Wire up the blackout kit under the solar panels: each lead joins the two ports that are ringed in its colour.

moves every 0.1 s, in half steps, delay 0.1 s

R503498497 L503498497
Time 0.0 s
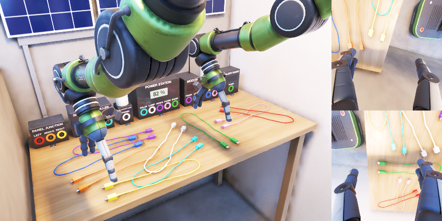C526 R538605459500600500437500578126t500425646i512574647m488574647e578518409 L452605390500600500562500422126t500575645i512426647m488426647e492518340

R502504496e495498507 L503504497e495498507
R502516496e495512507 L503516497e495512507
R502532496e495528507 L502532496e495528507
R501542498e496540505 L501542498e496540505
R501540498e496538505 L501540498e496536505
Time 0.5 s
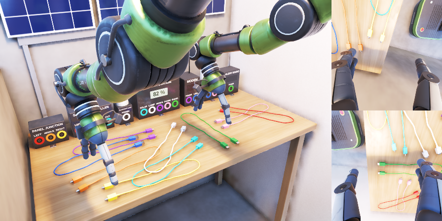C526 R539608459500600500437500578126t500425646i512574647m488574647e578520409 L452608390500600500562500422126t500575645i512426647m488426647e492520340

hold
R503510497
hold
hold
hold
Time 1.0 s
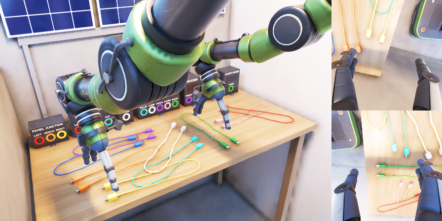C526 R538612459500600500437500578126t500425646i512574647m488574647e579526409 L452612390500600500562500422126t500575645i512426647m488426647e492526340

hold
hold
R497500492t500508500i500492500m500492500 L503502497504504502500t500491500i500509500m500509500
R492502484t500512500i500488500m500488500 L506506496506508502500t500488500i500512500m500512500
R486506475502500501500t500511500i500489500m500489500 L509514493510516502500t500489500i500511500m500511500
R481508466t500510499i500490499m500490499 L512518492512520503500t500489499i500511499m500511499
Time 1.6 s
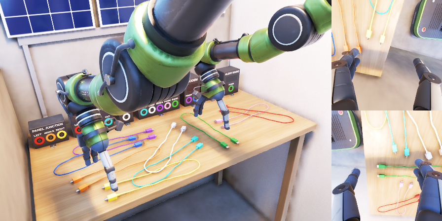C526 R538613458500600500437500578117t500432646i512566647m488566647e578526408 L452613390500600501561501421117t500568646i512434647m488434647e493527339

R478512459504502502500t500511500i500489500m500489500 L513520488514526502500t500489500i500511500m500511500
R473514450t500511500i500489500m500489500 L516520487516530502500t500489500i500511500m500511500
R473516446t500512500i500488500m500488500 L518520483517534505500t500488500i500512500m500512500
R473514446503502499500t500511500i500489500m500489500 L520518482517536505500t500488500i500512500m500512500
R473516444t500511500i500489500m500489500 L522516479515536506500t500489500i500512500m500512500
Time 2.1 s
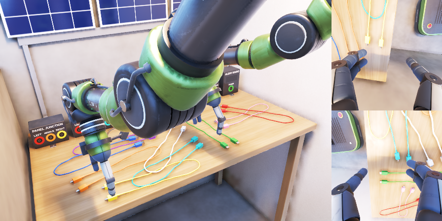C526 R533615450500600501438499579085t500448646i512550647m488550647e578530403 L455617388499599511546510412084t500551646i512450647m488450647e499535332

R473514444t500511500i500488500m500488500 L522514479515536506500t500488500i500512500m500512500
R476514443502500501500t500511500i500488500m500488500 L523510475513536505500t500488500i500512500m500512500
R478514443502502501500t500512500i500488500m500488500 L521508474513536505500t500488500i500512500m500512500
R480514444t500512500i500488500m500488500 L523506470511536505500t500488500i500512500m500512500
R480514442502502501500t500505499i500496499m500496499 L523504470510536506500t500494499i500504499m500504499
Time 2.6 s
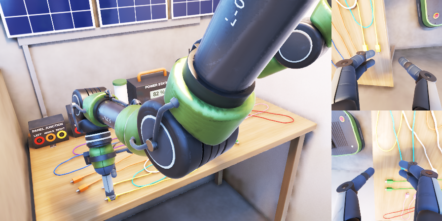C526 R528619440500600503439498579051t500465646i512533647m488533647e577533396 L459620384500598521523521405049t500533646i512468647m488468647e507543322

R483514441t500519494i500485496m500485496 L524502469509536506500t500480494i500515496m500515496
R482514439502502501500t500503500i500498500m500498500 L524500467506536507500t500496499i500503499m500503499
R486514438t500517495i500487497m500487497 L523500464506538507500t500482494i500514497m500514497
R486512440t500496503i500502502m500502502 L524498462503538508500t500506503i500497502m500497502
R488512439t500496502 L523498460503540508500i500497502m500497502
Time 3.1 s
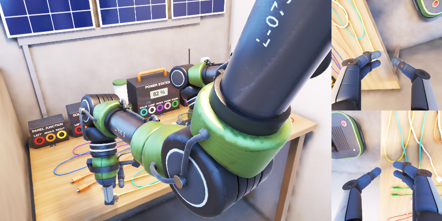C526 R523622428500600504440497580024t500480644i512521645m488521645e578537390 L463621378502596526497527404020t500518643i512480645m488480645e515548313

R488512439500502500500 L524496458501538509500
R491512438 L524496458501538509500
R491512438501502498500 L524494456498538510500
R493512439 L523492455497538512500
R495512438 L523492455495538513500
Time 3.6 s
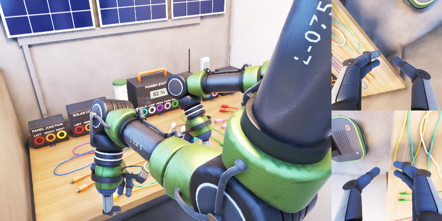C526 R521624416501600505441497580030t500476646i512523647m488523647e579540383 L468620370504596527470527408029t500523646i512478647m488478647e523551303

R498510436500502500500 L523490455494538515500
R500510437 L523490455492538514500
R502510438500502500500 L523488455491536516500
R502510438501502498500 L524488456491536518500
R504510437 L524484456491534518500
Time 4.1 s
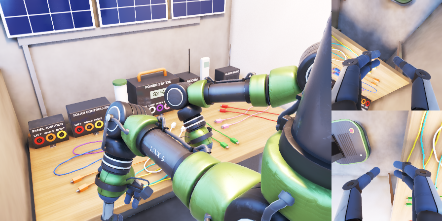C526 R520627404502600505442497581030t500476646i512523647m488523647e581543377 L472618361501598522445519419029t500524646i512478647m488478647e530553293

R504510437501502498500 L524482458490534520500
R506508442 L522480462491530518500
R505506450498502499500 L521482465491526518500
R505504461498502499500 L518484473492520514500
R506504470 L513486479494514510500
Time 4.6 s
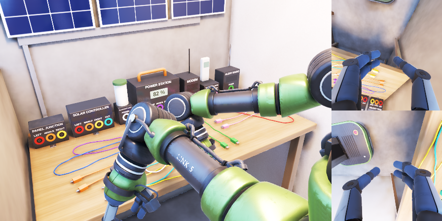C526 R520629392503600506442497582030t500476646i512523647m488523647e584545372 L476615353493599516427506432029t500524646i512478647m488478647e537553282

L507490488497508507500
R504500491 L505494493498504504500
hold
hold
hold
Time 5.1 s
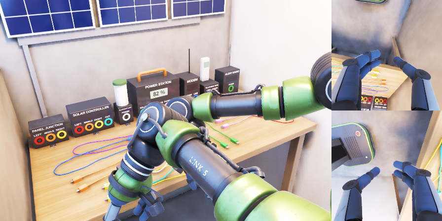C526 R521629388504600505443498582030t500476646i512523647m488523647e585546370 L477614350489598514422500437029t500524646i512478647m488478647e539553278

hold
hold
R503498497 L503498499
L504498500
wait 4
B504501499
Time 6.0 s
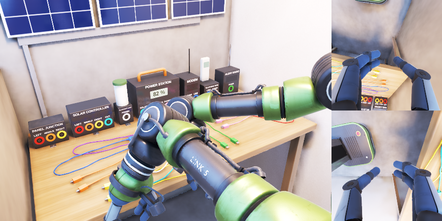C526 R521629388504600505443498582030t500476646i512523647m488523647e586546370 L478613351489598514422500437029t500524646i512478647m488478647e539553278

B510502498
L500500500 B517503496
B524505494
B532506492
B539508491
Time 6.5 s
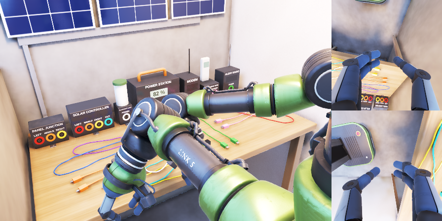C526 R516629394503600505444498583030t500476646i512523647m488523647e581546374 L472613357489598514421500438029t500524646i512478647m488478647e534553283

B544508490
B549509489
B553510487
B557511486
B559511486
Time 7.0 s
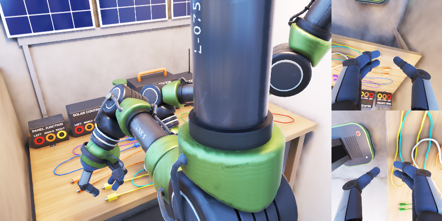C526 R501629413504600505447498585030t500476646i512523647m488523647e566546390 L455613379490598514419500442029t500524646i512478647m488478647e515553301

B561511486
B563512485
B564512485
B563512485
B561511486
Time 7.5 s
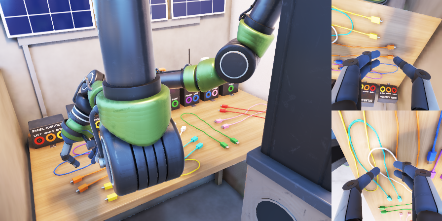C526 R481629440504600504452498588030t500476646i512523647m488523647e546546413 L434614408491598515416500446029t500524646i512478647m488478647e490553327

B558511486
B555511487
B551510487
B547509489
B541508490
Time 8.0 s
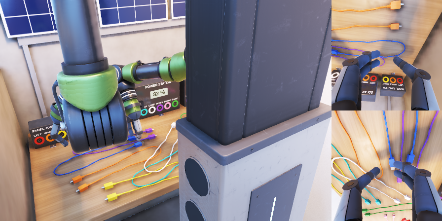C526 R466629465504600504456498590030t500476646i512523647m488523647e528546435 L417614435491598515413500450029t500524646i512478647m488478647e468553351

B535507492
B528505493
B522504495
B514503497
B507502498
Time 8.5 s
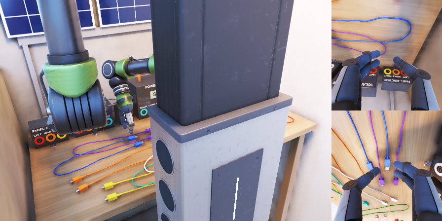C526 R458629478504600504459498591030t500476646i512523647m488523647e519546448 L408614450492598515412500452029t500524646i512478647m488478647e456553366

hold
hold
hold
hold
hold
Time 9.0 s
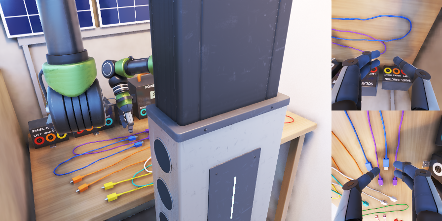C526 R458629478504600504459498591030t500476646i512523647m488523647e518546450 L408613450492598516412500453029t500524646i512478647m488478647e455553368

R504524501498512498500
R510548502497520495500
R510560500497520495500
R508558500t500505500i500495500m500495500
R504544499500506500500
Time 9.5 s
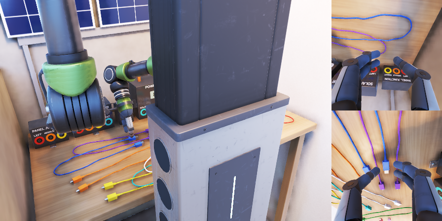C526 R458636479507600502467500594030t500476646i512523647m488523647e515545452 L408613450492598515412500453029t500524646i512478647m488478647e455553368

R504532499t500505500i500494500m500494500
Rt500505500i500494500m500494500
R502508498t500505500i500494500m500494500
Rt500505500i500494500m500494500
Rt500501500i500494500m500499500
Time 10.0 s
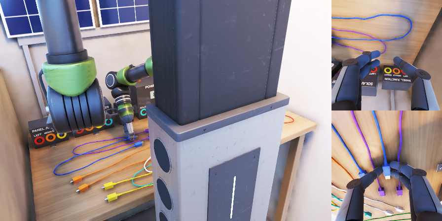C526 R458641479507600502469500595015t500483646i512515647m488515647e512543454 L408613450492598515412500453029t500524646i512478647m488478647e455553368

Rt500509496i500494497m500493497
R503502496t500525487i500482492m500480491
R503494496t500538475i500471484m500469483
R503484496t500540471i500467481m500466480
R502468498t500538473m500465480
R502456498t500537474
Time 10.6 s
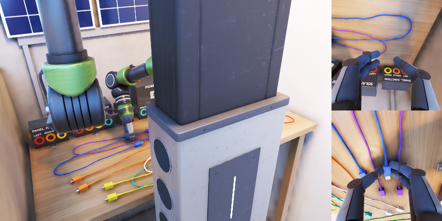C526 R458641479507600502468500595010t500487644i512514646m488514647e513543454 L408614450492598515412500453029t500524646i512478647m488478647e455553368

R502452498t500536475
R502458498
R502470498
hold
hold
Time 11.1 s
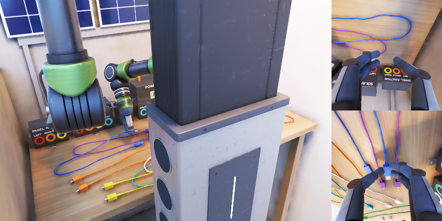C526 R458633479507600502468500595010t500487643i512514646m488514647e517545451 L408613450492598515412500453029t500524646i512478647m488478647e455553368

hold
hold
R516496510
R532492521i500466480m500465479
R557488538507500507500
R577484551514500513500
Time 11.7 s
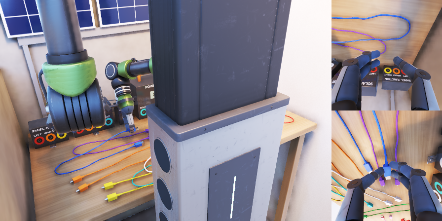C526 R460632480507600502468500595010t500487643i512514646m488514647e519546451 L408613450492598515412500453029t500524646i512478647m488478647e455553368

R599484563521494519500
R614482570527486520500
R621484576527476516500
R625484579527466510500
R624488583522458501500
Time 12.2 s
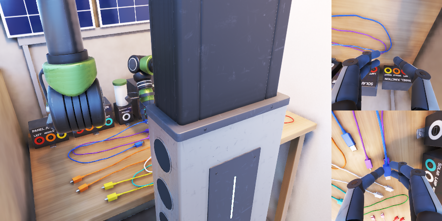C526 R479629493495599515464484592010t500487643i512514646m488514647e536552443 L408613450492598515412500453029t500524646i512478647m488478647e455553368

R624490583518450491500
R623492585511444484500
R623494585504440480500
R623496587493440476500t500536476
R623498587485440472500
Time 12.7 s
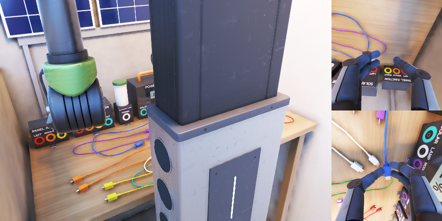C526 R503627510491597523435477573010t500487643i512514646m488514647e543553439 L408613450492598515412500453029t500524646i512478647m488478647e455553368

R623498589481440476500
R623500587482440480500
R623502587488434487500
R623504585497428493500
R623506585502420498500
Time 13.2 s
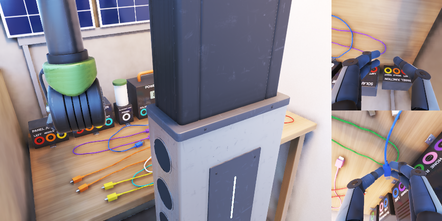C526 R527627527497599510409494541010t500487644i512514646m488514647e542551450 L408613450492598515412500453029t500524646i512478647m488478647e455553368

R622508584504416501500
R615510585504414501500
R607514585504414503500t500535477i500465479m500464478
R589518582504420503500
R570522576504430503500
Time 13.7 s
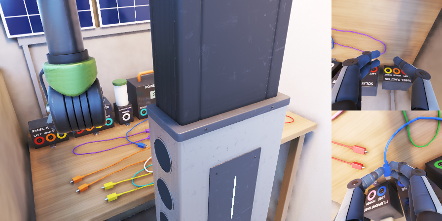C526 R551629544491599507401492486010t500487644i512514646m488514647e546550455 L408613450492598515412500453029t500524646i512478647m488478647e455553368

R544522564502448500500
R520522551502466500500
R505516534
R501508516502492500500
hold
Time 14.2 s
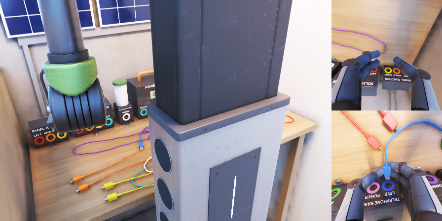C526 R560634557487599504412491453010t500487644i512514646m488514647e549547465 L408613450492598515412500453029t500524646i512478647m488478647e455553368

hold
hold
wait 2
R498498498
hold
hold
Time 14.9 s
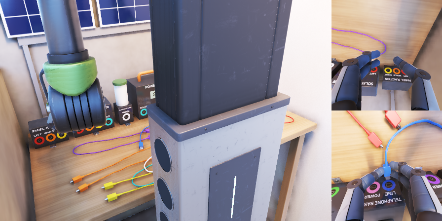C526 R560634558487599504413491452010t500487644i512514646m488514647e550546466 L408613450492598515412500453029t500524646i512478647m488478647e455553368

R496498499
R495498505
R492498509
R492496511498502498500
R492496511
R491496513t500535478i500465478m500464477
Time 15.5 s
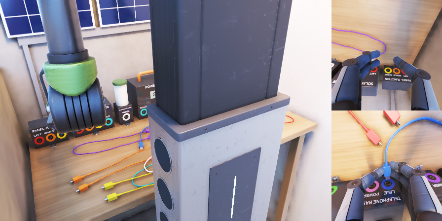C526 R558634559488599504412491453010t500487644i512514646m488514647e549546467 L408613450492598515412500453029t500524646i512478647m488478647e455553368

R491498513
R492498511500502500500
R493496513
R494498511
R494498511
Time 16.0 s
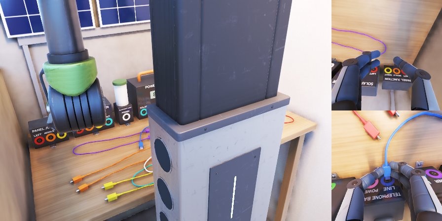C526 R557634562488599504412491454010t500487644i512514646m488514646e549544471 L408613450492598515412500453029t500524646i512478647m488478647e455553368

R492498511
R491496513
R491496513
R491496514
R490494518
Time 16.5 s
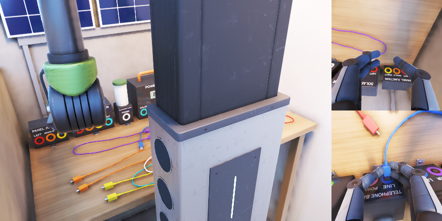C526 R556634564489599503412491454010t500487644i512514646m488514646e548542474 L408613450492598515412500453029t500524646i512478647m488478647e455553368

R488494520
R488494520
R487494522
R487494526t500538473i500467482m500467481
R484494529
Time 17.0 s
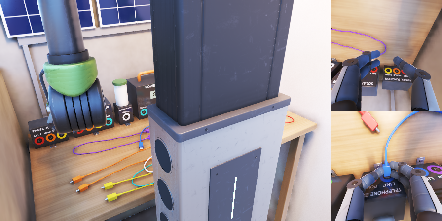C526 R555634565489599502412491454010t500487644i512514646m488514646e548541477 L408613450492598516412500453029t500524646i512478647m488478647e455553368

R481492533
R481494531
R481492535
R478492538
R475492544
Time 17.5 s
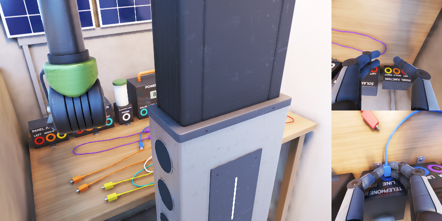C526 R555634566489599501412491453010t500487644i512514646m488514646e547539480 L408613450492598516412500453029t500524646i512478647m488478647e455553368

R497502504500500500500 B500500500
hold
hold
hold
hold
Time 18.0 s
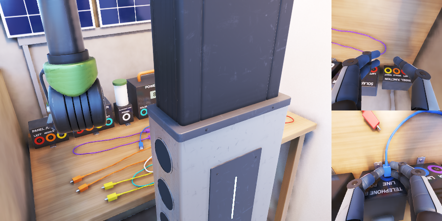C526 R555634566489599500413491452010t500487643i512514646m488514646e548540479 L408613450492598515412500453029t500524646i512478647m488478647e455553368

hold
R498502498
R502502490
hold
hold
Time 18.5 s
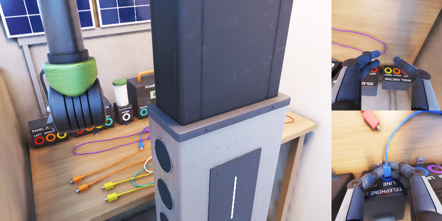C526 R555634565489599502413491452010t500487643i512514646m488514646e548540478 L408613450492598515412500453029t500524646i512478647m488478647e455553368

hold
R502502490
hold
hold
R500498498500500500500
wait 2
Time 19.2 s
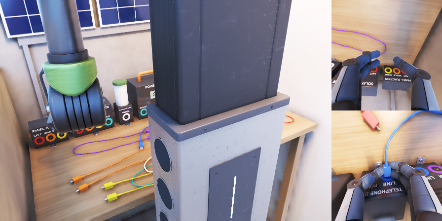C526 R555634565489599502412491453010t500487643i512514646m488514646e548541477 L408613451492598515412500453029t500524646i512478647m488478647e455553368

hold
R500498498500500500500
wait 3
R501498496t500528484i500475488m500475488
R502500492498502498500t500509496i500492497m500492497
R504502491t500499500i500501500m500501500
Rt500498500i500502500m500502500
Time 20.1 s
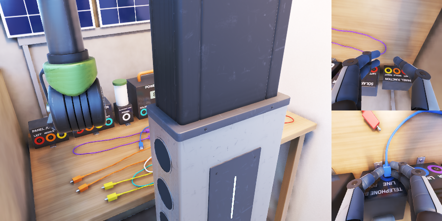C526 R555634565489599502412491453011t500487644i512515647m488515647e548541477 L408613450492598515412500453029t500524646i512478647m488478647e455553368

Rt500497500i500503500m500503500
R501500494t500496500i500505500m500504500
Rt500494501m500504500
hold
hold
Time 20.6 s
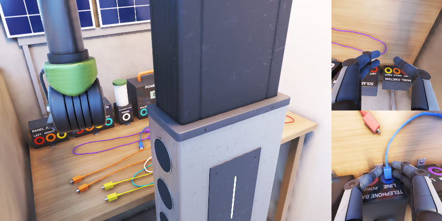C526 R556635564489599501412491453023t500481644i512520647m488520647e548541477 L408613450492598515412500453029t500524646i512478647m488478647e455553368

hold
Rt500499501
hold
R499494496500502500500t500497501i500502500m500502500
R497482487500504500500t500498500
R491468476500512500500
R476460456500532498500
R458458438500554498500
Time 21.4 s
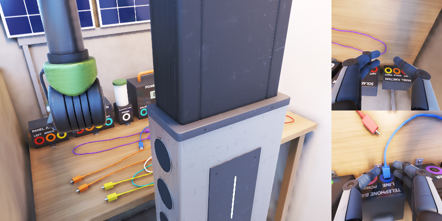C526 R555633563489599501411491455029t500476646i512523647m488523647e548542475 L408613451492598515412500453029t500524646i512478647m488478647e455553368

R437466418500576498500
R424474405500590498500
R415484397501598496500
R411492396499600496500
R411496396499602496500
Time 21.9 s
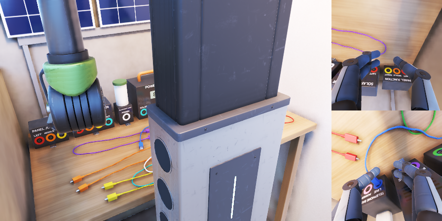C526 R544627548493599507400492502030t500476645i512523647m488523647e544548462 L408613450492598515412500453029t500524646i512478647m488478647e455553368

R411498398500600500500
R413500396509598508500
R415500397519594516500
R419500398522594521500
R422500402520596522500
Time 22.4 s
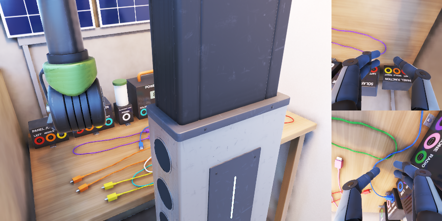C526 R526626529498599515424489564030t500476645i512523647m488523647e542551452 L408613451492598515412500453029t500524646i512478647m488478647e455553368

R423498409510598522500
R424500413500598520500
R425500415487598516500
R423500415476598509500
R418500414465594501500
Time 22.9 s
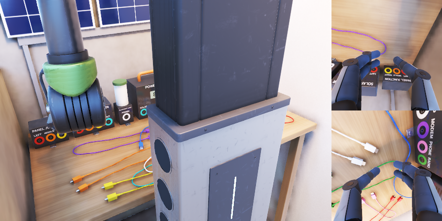C526 R511626511499597524482476595030t500476645i512523647m488523647e545553438 L408613450492598515412500453029t500524646i512478647m488478647e455553368

R414500409460592496500
R411500406468594498500
R410500400478598500500
R409500398489602502500
R409500396493602505500
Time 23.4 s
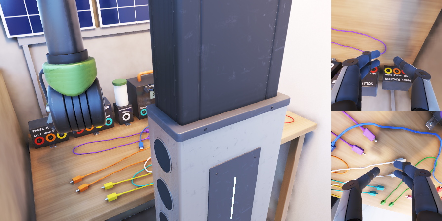C526 R494627493509600501544495590030t500476645i512523647m488523647e544553438 L408614451492598515412500453029t500524646i512478647m488478647e455553368

R409502396497604505500
R412504400499602506500
R420506410499594506500
R432510423499580506500
R447516442499562506500
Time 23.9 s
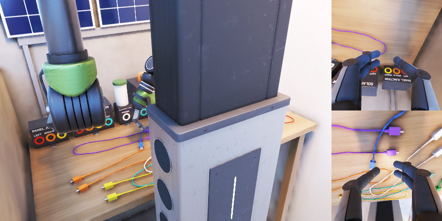C526 R477627473506600494591497541030t500476645i512523647m488523647e553553427 L408613450492598515412500453029t500524646i512478647m488478647e455553368

R463520460501542504500
R479516475501524504500
hold
hold
hold
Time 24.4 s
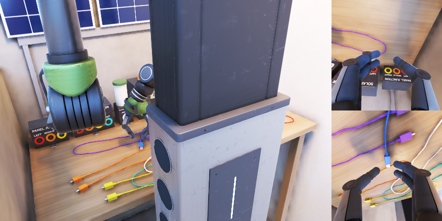C526 R469630464502600492599499513030t500476645i512523647m488523647e556553426 L408613450492598515412500453029t500524646i512478647m488478647e455553368

hold
hold
hold
R502500500
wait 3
R505518505500496500500
R510538512502494500500
R510552512
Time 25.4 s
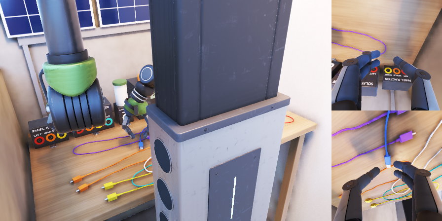C526 R469631465501600492599500513030t500476645i512523647m488523647e556553426 L408613450492598515412500453029t500524646i512478647m488478647e455553368

R507554507t500504500i500495500m500495500
R502544502t500505500i500494500m500494500
R500530500t500505500i500494500m500494500
R500518498t500505500i500494499m500494499
Rt500505500i500494499m500494499
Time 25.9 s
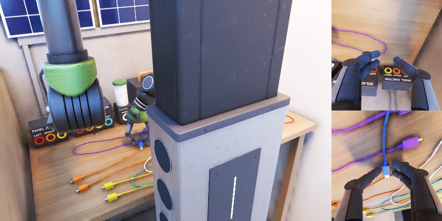C526 R470640467501600493599500515021t500480645i512518647m488518647e553553428 L408613450492598515412500453029t500524646i512478647m488478647e455553368

Rt500505500i500494500m500494500
Rt500501500m500499500
Rt500516493i500489495m500489495
R502500498t500531482i500477488m500476488
R500494498t500540471i500468481m500467481
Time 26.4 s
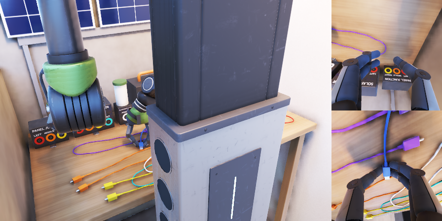C526 R470641466501600493599500515013t500484646i512514647m488514647e553553428 L408613450492598515412500453029t500524646i512478647m488478647e455553368

R500484498
R500468498t500532479i500473485m500471484
R502456498t500526485i500477488m500474487
R502452498t500525486i500478489m500475488
R502458498
